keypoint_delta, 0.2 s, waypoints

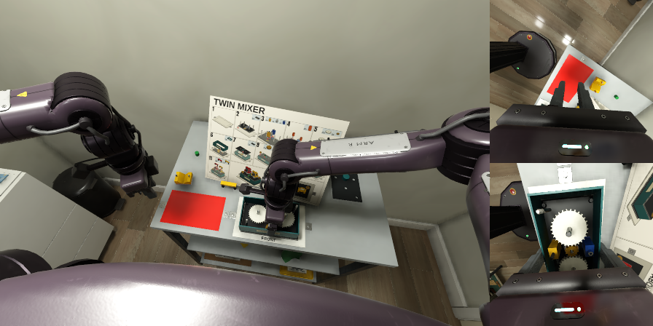R 85 640 236, 0 100 0, 15 0 99, 99. L -247 498 257, 0 100 0, -32 0 95, 24. Base. Head 9 56. Camera 690, 0 83 56, 100 0 0

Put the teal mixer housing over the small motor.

R500498500502499505498499497 L500500501 B500500501 E499500
